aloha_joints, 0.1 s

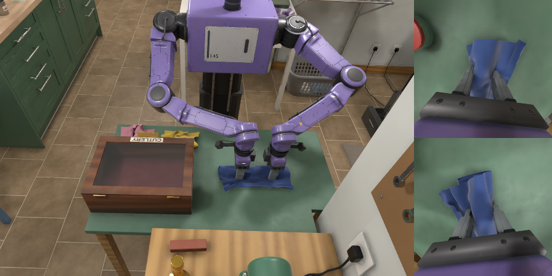R joints 59 7 102 77 -86 -109 12, 478 45 20, 0 0 -100, -100 1 0, 45. L joints 70 45 88 101 -80 -92 -5, 478 172 21, 0 0 -100, 100 -1 0, 43. Torso joints 834. Base. Camera 1150 -117 931, -68 3 -73, 0 100 4
[1.221, 0.791, 1.542, 1.760, -1.390, -1.608, -0.093, 0.45, 1.034, 0.121, 1.773, 1.344, -1.507, -1.905, 0.218, 0.48, 0.834, 0.000, 0.000, 0.000]

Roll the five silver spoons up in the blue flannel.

[1.219, 0.789, 1.542, 1.757, -1.391, -1.606, -0.094, 0.45, 1.033, 0.120, 1.773, 1.341, -1.510, -1.902, 0.213, 0.48, 0.834, 0.000, 0.000, 0.001]
